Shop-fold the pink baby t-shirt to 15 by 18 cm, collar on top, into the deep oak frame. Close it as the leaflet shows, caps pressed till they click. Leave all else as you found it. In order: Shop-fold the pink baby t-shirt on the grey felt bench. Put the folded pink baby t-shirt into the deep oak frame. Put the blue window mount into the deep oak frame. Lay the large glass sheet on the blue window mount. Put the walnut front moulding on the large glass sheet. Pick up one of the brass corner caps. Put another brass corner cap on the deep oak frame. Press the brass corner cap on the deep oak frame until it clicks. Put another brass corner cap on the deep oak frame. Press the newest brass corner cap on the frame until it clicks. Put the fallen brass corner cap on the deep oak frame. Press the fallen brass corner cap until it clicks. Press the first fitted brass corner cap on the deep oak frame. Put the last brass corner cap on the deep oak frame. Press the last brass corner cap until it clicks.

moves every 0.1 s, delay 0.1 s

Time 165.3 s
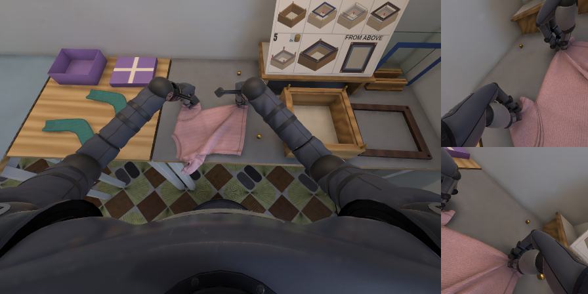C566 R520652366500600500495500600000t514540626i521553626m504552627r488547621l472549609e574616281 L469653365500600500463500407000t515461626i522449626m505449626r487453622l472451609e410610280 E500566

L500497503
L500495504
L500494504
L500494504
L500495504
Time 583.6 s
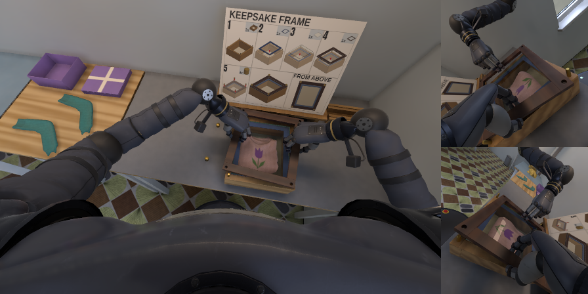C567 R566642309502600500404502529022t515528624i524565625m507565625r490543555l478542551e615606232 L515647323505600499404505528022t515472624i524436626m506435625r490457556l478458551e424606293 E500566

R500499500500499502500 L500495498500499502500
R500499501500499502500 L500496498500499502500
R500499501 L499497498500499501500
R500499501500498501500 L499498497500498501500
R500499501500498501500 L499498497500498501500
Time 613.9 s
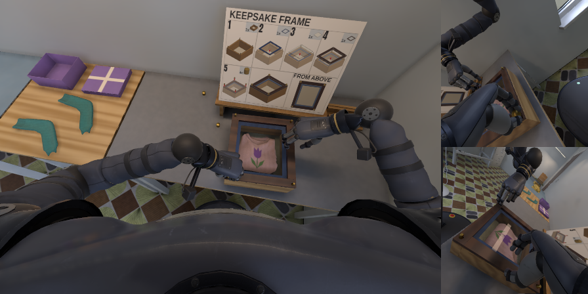C566 R565638311495600501401495513037t515521624i524573625m507572625r490540566l479539560e616606238 L508645286503600507401502514006t514467624i522447624m505445624r490457556l478458551e407613273 E500566

L499504501
L499501501
L499500501
L499499501t504470487i498515493l501500499
L500498501
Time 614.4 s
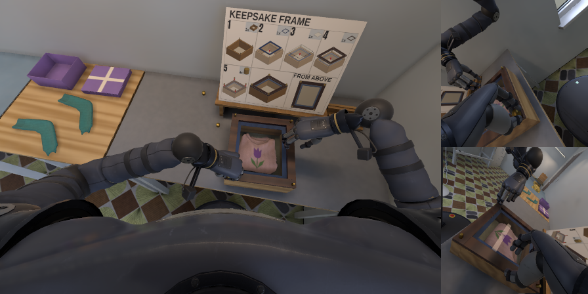C566 R565638311495600501401495513037t515521624i524573625m507572625r490540566l479539560e616606237 L507645286502600507401501514006t515466624i522445625m505444625r490457556l478458551e407613273 E500566

L500498500
hold
hold
hold
L500498500
L500497500
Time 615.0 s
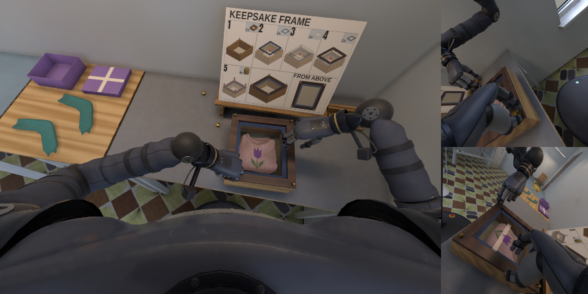C566 R565638311495600501401495513037t515521624i524573625m507572625r490540566l479539560e616606237 L507644286501600507401500514005t515465624i524446625m505444625r490457556l478458550e407613273 E500566

L500496500
L500496500
L500496500
L500496500
L500497500i496516493m500514492
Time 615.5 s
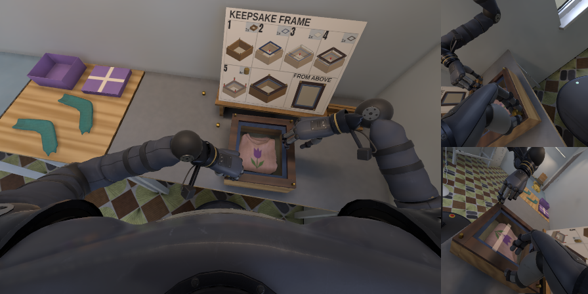C566 R565638311495600501401495513037t515521624i524573625m507572625r490540566l479539560e616606237 L507642286501600507401500514005t515465624i524446625m505444625r490457556l478458550e408612274 E500566

hold
hold
Li493512494m502518490
L500502499t502493497i497501500m502504499
L500503499t502493498i497502500
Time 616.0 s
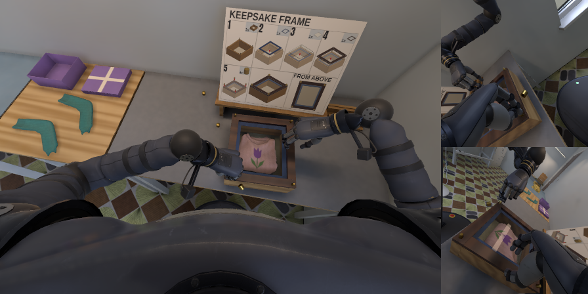C566 R565638311495600501401495513037t515521624i524573625m507572625r490540566l479539560e616606237 L507641286502600507401501514000t515448618i523455622m504453620r490457556l478458550e408612274 E500566

L500503500t500512507i501496503m502495505r500503510l500503509
L500502500t500510506m501498504
L500502500i500497501m501495503
L500503500t500498499i498505498m500502499r500500501l501499501
Lt502488493i496511495m499508495r500500497l501499498
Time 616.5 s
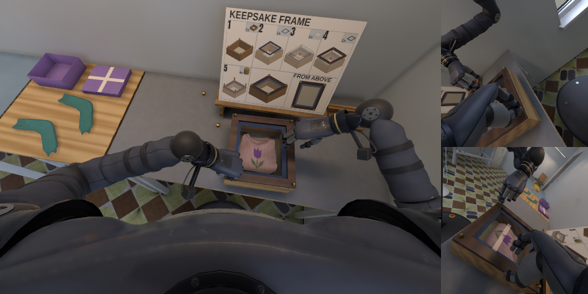C566 R565638311495600501401495513037t515521624i524573625m507572625r490540566l479539560e616606237 L507643286501600507401500514000t516448621i524450625m506451624r490460565l478461559e408612274 E500566

Lt500497497i498506498m499504498l501499497
Lt499506501i500501500m500499501r500500497
Lt499509502i501498501m501497502r500500497l501500498
Lt498508502i501498501l500500498
Lt498508502i501498501m500497502r500499498
Lt497508502i501498501l500499499
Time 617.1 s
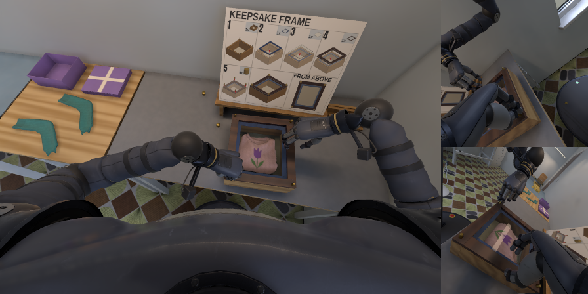C566 R565638311495600501401495513037t515521624i524573625m507572625r490540566l479539560e616606237 L507643286502600507401500514000t515449619i525451625m505452623r490460560l479460555e408613274 E500566

Li501498501r499499500
Li501498501m500496503
Lt496508502i502497501
hold
Lt496508501l500500501
hold
Lm499495503
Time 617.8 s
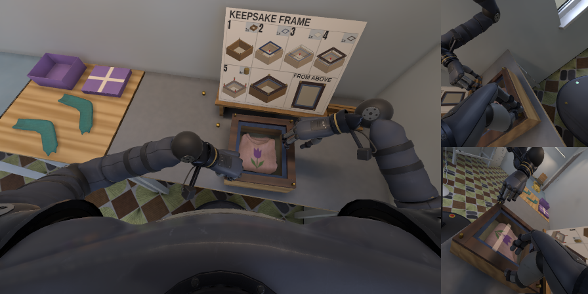C566 R565638311495600501401495513037t515521624i524573625m507572625r490540566l479539560e616606237 L507643286502600507401501514000t516451618i527449626m505453623r490459560l478459555e407613274 E500566

hold
Lt495506502
hold
Lt497493498i498506498m500505497
Lt500482491i496512495m500511493l501500499
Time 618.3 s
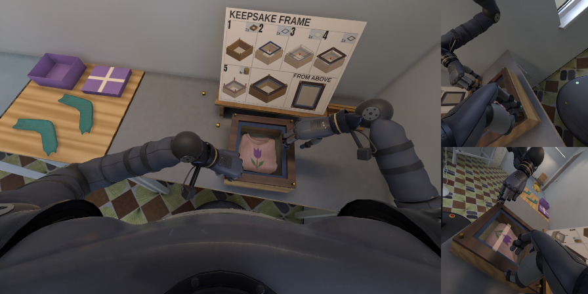C566 R565638311495600501401495513037t515521624i524573625m507572625r490540566l479539560e616606237 L507643286502600507401501514000t513455619i527448626m504448626r490459560l478459555e408613274 E500566

Lt501478489i495513495m500513492r500499498l500500498
Lr500499497
Lt498495498i498502499m500505497l500499498
Lt494503502i498501500m496501500r500499497l500499498
Lt493508503i500497500m497497502
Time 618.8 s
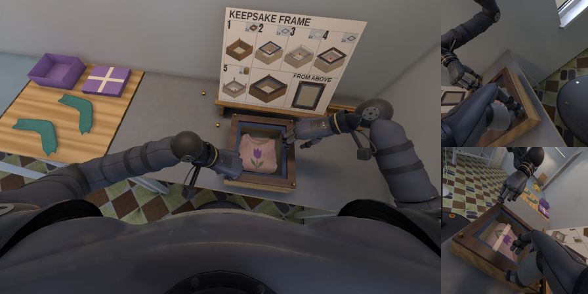C567 R565638310495600501401495513037t515521624i524573625m507572625r490540566l479539560e615606237 L507643286501600507401500514000t516447616i526453625m505453623r490458557l478459553e407612273 E500566

Lt496510504i502494501m500495503r500500499
L500499500t495519505i503488501m500489503r500501504l500500501
L500498500t494528506i503481501m500481503r500502509l501501504
L500497500t494530506i501479500m500480503l501502505
L500495501t498519503i499486500m501487500
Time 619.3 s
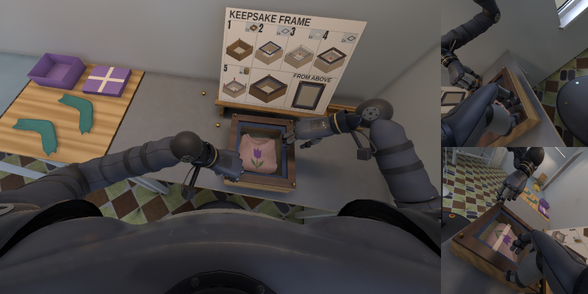C566 R565638311495600501401495513037t515521624i524573625m507572625r490540566l479539560e616606237 L507643286501600507401500514012t510467622i528439626m503439627r490459562l478459554e407612274 E500566

L499492501t502506501m501495499r500500502
L499490502i498499500m501499499l500500502
L498490503499500500500t503498500m501500499r500500501
L497491504498500501500t502498501i499501500l500500502
L496493506497500501500t502499501i499501500
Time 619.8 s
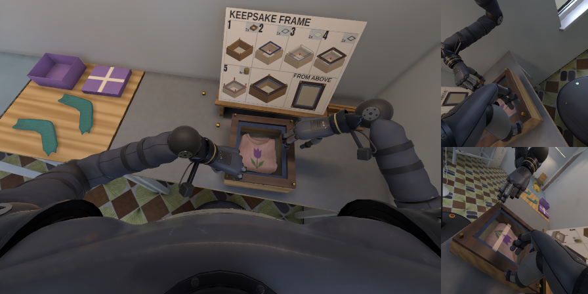C566 R565638311495600501401495513037t515521624i524573625m507572625r490540566l479539560e616606237 L507638287501600506401501514031t512477623i526430626m505431626r490460566l478460558e408611276 E500566

L496494508496500501500m501500500
L495494508495500501500t501499500
L496495506t501499500l501501501
Lt501499500i499501500
hold
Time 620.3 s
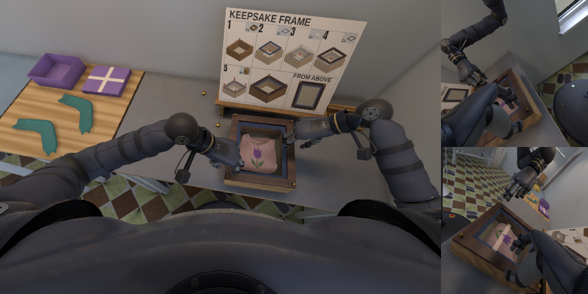C567 R565638311495600501401495513037t515521624i524573625m507572625r490540566l479539560e616606237 L505635290500600500401500514030t514475624i525431626m506431626r490460566l479461559e407609279 E500566

Lt501499500m500501499
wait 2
L498500505
L495500511500502499500
L492500517501503499500
L491501522502504499500
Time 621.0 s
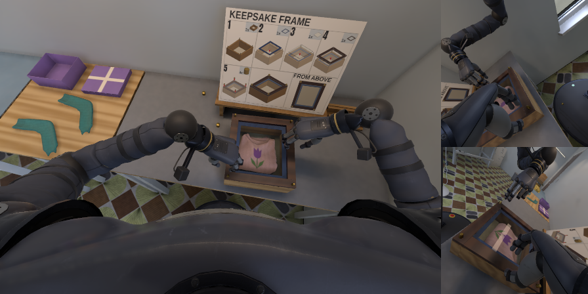C566 R565638311495600501401495513037t515521624i524573625m507572625r490540566l479539560e616606237 L504635292500600500401500515028t514475624i524432626m506432625r490460566l479461560e406608280 E500566

L490501527502505499500
L489501529501505499500
L490502530502505498500
L492505530502505498500
L493507529502506498500
